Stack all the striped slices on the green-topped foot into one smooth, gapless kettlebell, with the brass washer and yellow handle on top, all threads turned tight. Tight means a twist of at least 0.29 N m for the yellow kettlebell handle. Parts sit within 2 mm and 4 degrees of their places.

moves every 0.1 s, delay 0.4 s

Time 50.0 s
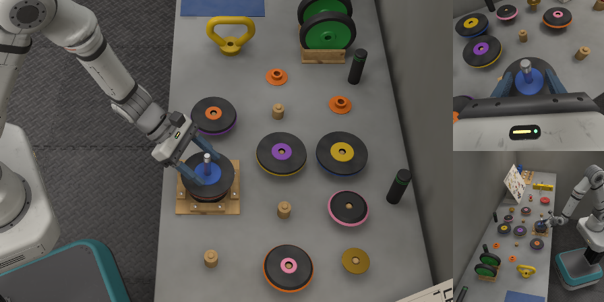C555 R493769423571561466457500410066e416646425

R546496511500496499500
R550506510500496498500
R550512511499496498500
R550515511499496498500
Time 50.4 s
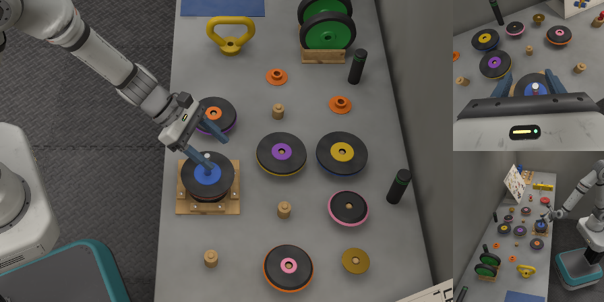C555 R502754425573560467459500409066e411644422

R551516511500496498500
R551516511500496498500
R550516512499496498500
R550515512499496498500
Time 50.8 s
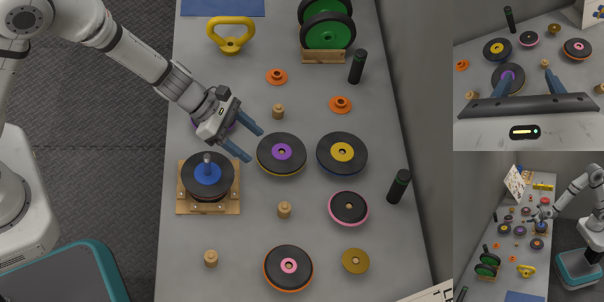C555 R523757430576559471465500406066e426652425

R550515511500496498500
R550516511500497499500
R548516511500497499500
R541516510
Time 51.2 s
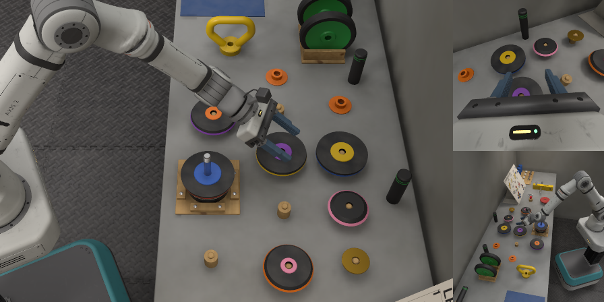C555 R545764436578557475470499405066e440665428

R532514507500498499500
R519512504
R507511502
R501506501
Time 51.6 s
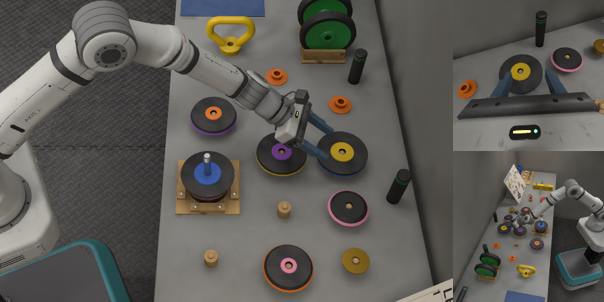C555 R565771441580556478474499404066e452679430

hold
hold
hold
R500501500
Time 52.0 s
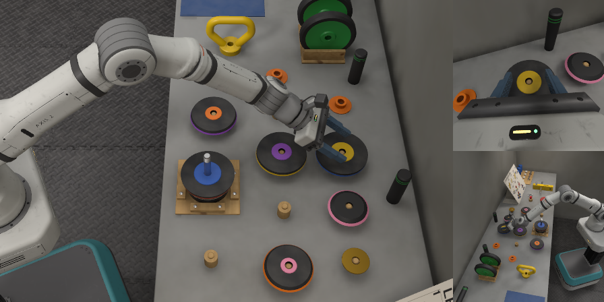C555 R572776442581555479475499403066e456685431

R500503500501500499500
R500504500
R500504499
R500504500
R500505500
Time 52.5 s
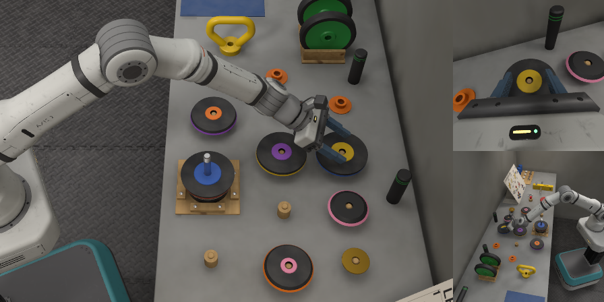C555 R572776443581555479475500403066e456686431

R500504500
R500500500
hold
hold
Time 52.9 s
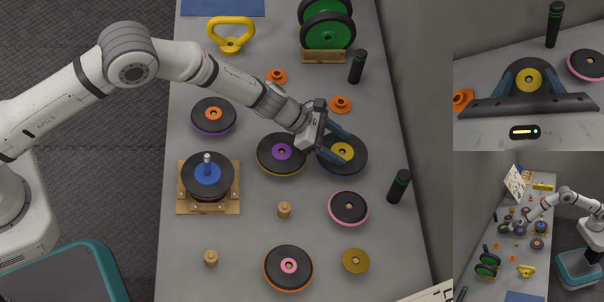C555 R573778442581555479475501403066e457687431

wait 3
R499500500500500500460
R499500500500500500460
R500500500500500501460
hold
hold
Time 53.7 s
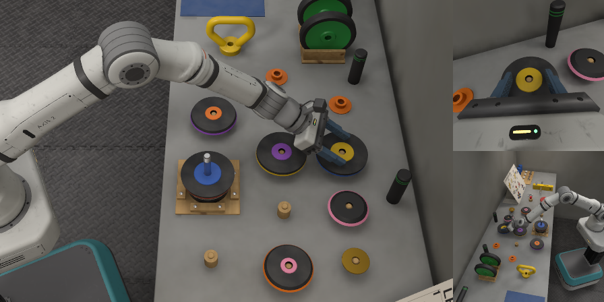C555 R573778442581555479475501403066e457687431

hold
R500500500500500499460
R500500500500500500490
R500500500500500500490
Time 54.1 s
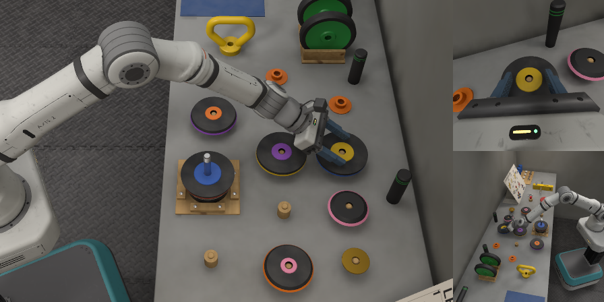C555 R572778442581555479475500403063e457687431

R500495500500500500490
R500488500
R498479499
R494472498
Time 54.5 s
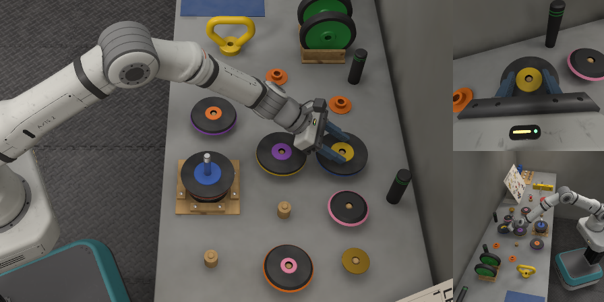C555 R572778442581555479475500403054e457687431

R481471496500501499500
R468474494500502499500
R457476491500503499500
R452479490500503499500
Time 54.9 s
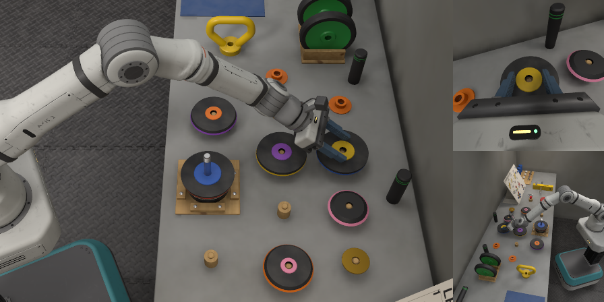C555 R572774442580556479475500403054e454683431

R451481489500503499500
R451482489500504499500
R451481489500505499500
R450482489500504500500
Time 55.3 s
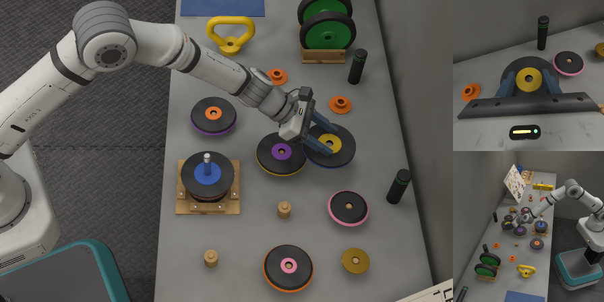C555 R558764439580555477472500404054e444668429

R450482489500504500500
R450482488500505499500
R450482489499504499500
R450482489499504499500
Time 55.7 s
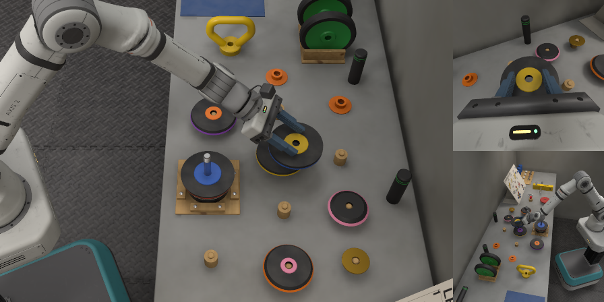C555 R537758434579555473467501406054e430655426

R450484489500504500500
R451487489500503500500
R457493490500503499500
R465501492
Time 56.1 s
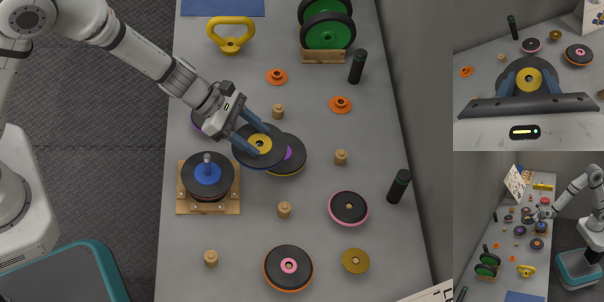C555 R516751429577555468462500408054e415645423

R478507495
R489508498499501500500
R496506500
hold
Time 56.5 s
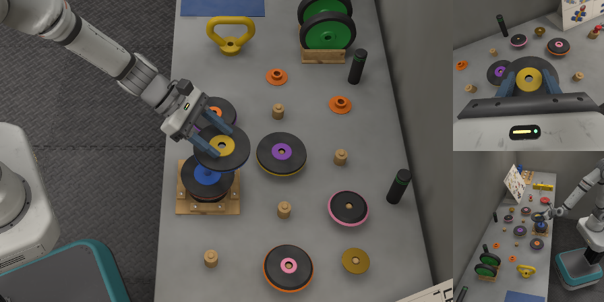C555 R497747424576555465457501409054e402640419

hold
hold
R499500500500500499500
R500502501
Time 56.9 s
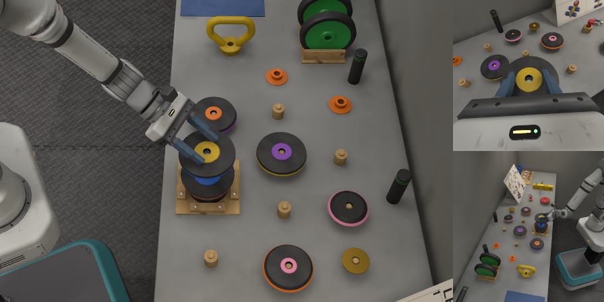C555 R493751423575555464457500410054e404640420

R499504500
R499505500
R499507500
R499509500
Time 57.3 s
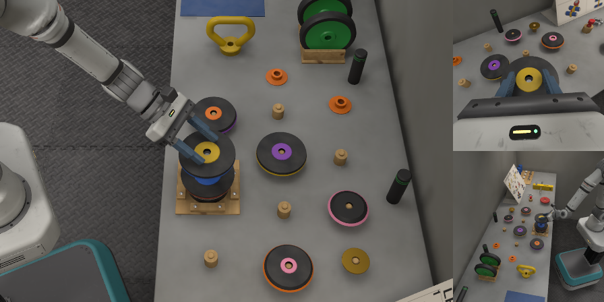C555 R493752423575555464457500410054e404641421

R499512500
R499515500
R499519500
R499522500
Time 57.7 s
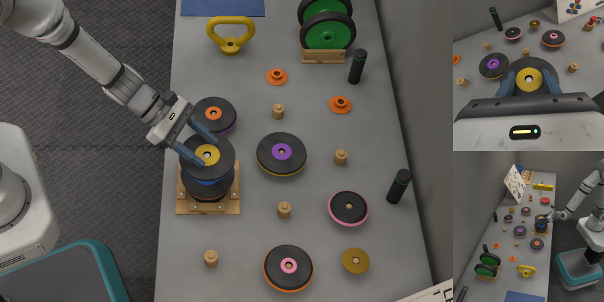C555 R493755423575555464457501410054e408642422

R499518500
R499512500
R499506500
R499504500
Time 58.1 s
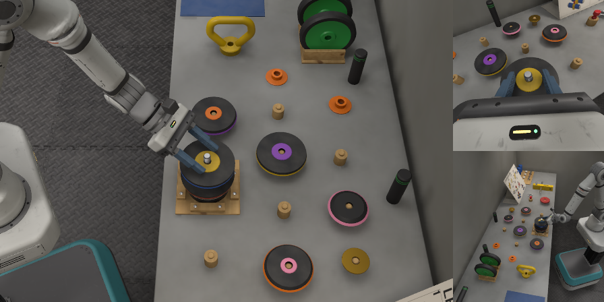C555 R493763423576555464457501410054e416647427

R499502499
R499502500
hold
hold
